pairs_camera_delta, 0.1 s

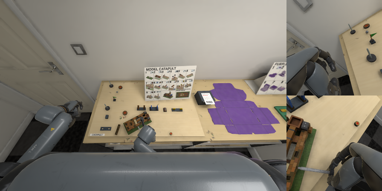R 4 289 674, -53 47 71, 84 21 50, 6, tips 16 30 123, 25 60 125, 6 45 63, -13 42 57. L -422 106 640, 0 56 83, 26 80 -54, 6, tips 18 -31 107, 25 -62 109, 6 -44 75, -13 -40 66. Base. Head 0 56. Camera 773, 0 -56 -83

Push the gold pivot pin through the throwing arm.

R: position x=-2 y=-2 z=+1 grip=-6 thumb thumb_x=+4 thumb_y=+15 thumb_z=-4 index index_x=-1 index_y=-16 index_z=-6 middle middle_x=+0 middle_y=+0 middle_z=+0 ring ring_x=+0 ring_y=+0 ring_z=+0 | L: position x=+0 y=+0 z=+0 grip=+1 thumb thumb_x=+0 thumb_y=+0 thumb_z=+0 index index_x=+0 index_y=+0 index_z=+0 middle middle_x=+0 middle_y=+0 middle_z=+0 ring ring_x=+0 ring_y=+0 ring_z=+0 | base forward=+0 left=+0 turn_left=+0.0
